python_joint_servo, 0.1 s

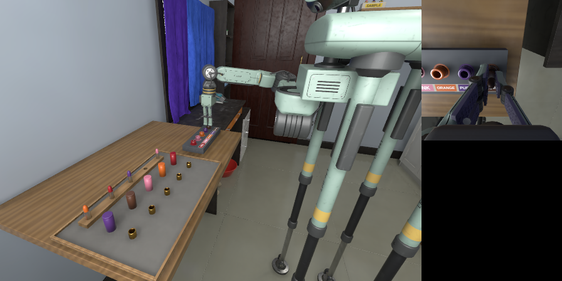R joints 91 100 -79 113 -77 96 -154, 598 -245 65, 1 0 -100, -4 -100 0, 10. Torso joints 555. Base. Camera 313 681 419, 25 -87 -43, -96 -29 1
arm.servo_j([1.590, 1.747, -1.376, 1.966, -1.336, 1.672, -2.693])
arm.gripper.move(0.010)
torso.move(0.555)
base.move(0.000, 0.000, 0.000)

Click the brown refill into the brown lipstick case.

arm.gripper.move(0.030)
